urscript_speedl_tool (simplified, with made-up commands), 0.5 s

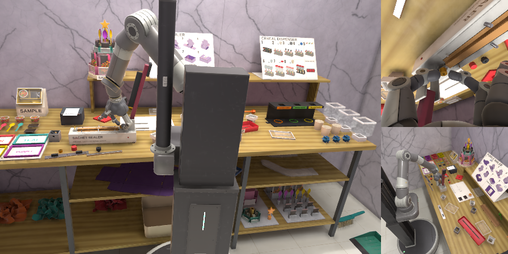R -328 650 1459, 4 94 34, -84 -15 52, 16, tips 0 -21 158, 30 123 158, 0 18 161, -30 123 158. Base. Camera 739, 3 40 92, 100 -7 0

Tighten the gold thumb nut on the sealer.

speedl(in_tool([-0.002, 0.000, 0.001, 0.05, -0.03, 0.15]), a=5)
rq_move(255)
set_thumb([0.000, 0.011, -0.005])
set_index([0.000, -0.002, 0.000])
set_middle([0.000, -0.023, -0.007])
set_ring([0.000, -0.002, 0.000])
set_base([0.000, 0.000, 0.000])
